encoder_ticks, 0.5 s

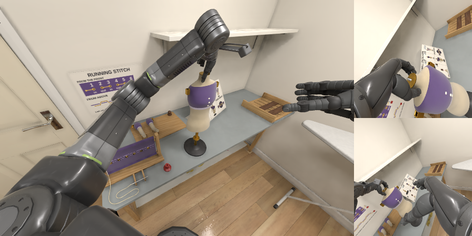R joints 78 53 -34 138 -117 81 -58, 393 -109 564, 36 84 -41, 92 -38 3, 96, tips 15 -12 123, 21 106 124, 4 106 125, -13 107 122, -28 104 102. L joints 92 21 -54 84 35 -103 39, 599 143 508, 23 21 -95, -97 -3 -24, 43, tips 15 -16 125, 24 -74 125, 6 -75 125, -10 -43 56, -22 -41 51. Torso joints 391. Base. Camera 71 35 694, 70 33 -63, 42 -91 0
2934,2650,1665,3622,714,2973,1387,96,15,-12,123,21,106,124,4,106,125,-13,107,122,-28,104,102,3090,2283,1435,3009,2450,878,2493,43,15,-16,125,24,-74,125,6,-75,125,-10,-43,56,-22,-41,51,391,0,0,2048

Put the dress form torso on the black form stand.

2935,2651,1665,3622,715,2974,1387,96,15,-12,123,21,106,124,4,106,125,-13,107,122,-28,104,102,3085,2268,1427,3012,2436,861,2518,28,18,-54,112,22,-56,120,6,-57,119,-10,-43,56,-21,-41,51,390,0,0,2048
